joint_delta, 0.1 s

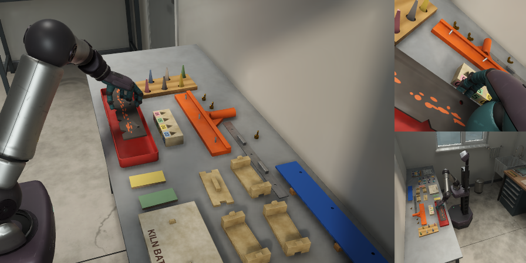R joints -32 36 42 89 -67 64 98, 410 439 934, 0 0 -100, 100 0 0, 66, tips 15 7 125, 24 88 125, 6 88 125, -10 43 56, -22 42 51. Torso joints 591. Base. Camera 281 -691 1578, 27 78 -56, 95 -32 1

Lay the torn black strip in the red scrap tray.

R498503496506495494509485t501517499i499491500m501493499r500500500l500500500 B500500500
